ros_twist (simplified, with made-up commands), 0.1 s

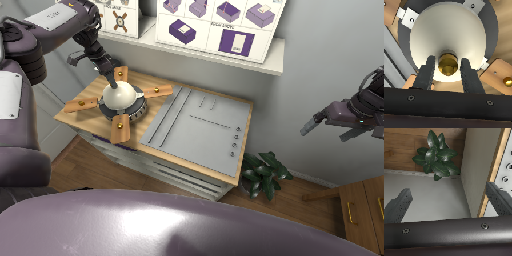R 433 -357 1092, 0 0 -100, 0 100 0, 110. L 601 477 1037, 0 0 -100, 61 79 0, 37. Base. Head 10 57. Camera 125 13 1497, 53 10 -84, 18 -98 0

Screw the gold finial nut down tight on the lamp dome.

right_twist: {linear: {x: 0.000, y: 0.000, z: 0.000}, angular: {x: 0.00, y: 0.00, z: 0.00}}
right_gripper: {position: 0.110}
left_twist: {linear: {x: 0.000, y: 0.000, z: 0.000}, angular: {x: 0.01, y: 0.00, z: 2.18}}
left_gripper: {position: 0.037}
cmd_vel: {linear: {x: 0.000, y: 0.000}, angular: {z: 0.00}}
head: {pan: 0.00, tilt: 0.00}
